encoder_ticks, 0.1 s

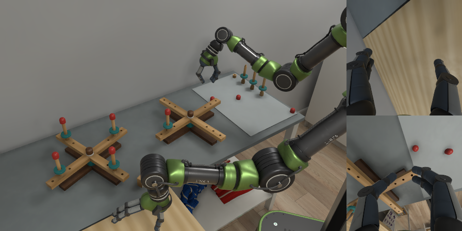R joints 21 25 88 31 -89 131, 626 -368 170, -3 -1 -100, -83 -56 3, 32, tips 0 -25 145, 12 24 146, -12 24 146. L joints 23 34 68 0 -110 0, 673 472 135, 49 20 -85, -78 -33 -53, 126, tips 0 75 145, 12 -74 147, -12 -74 147. Torso joints 657. Base. Camera 398 1017 1033, 22 -76 -62, -96 -29 1
2283,2336,3050,2398,1035,3543,32,0,-25,145,12,24,146,-12,24,146,2310,2432,2827,2048,795,2044,126,0,75,145,12,-74,147,-12,-74,147,657,0,0,2048

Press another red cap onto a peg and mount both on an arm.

2352,2310,2974,2430,1100,3440,33,0,-26,145,12,24,146,-12,23,146,2310,2433,2826,2048,795,2045,126,0,75,145,12,-74,147,-12,-74,147,657,0,0,2048
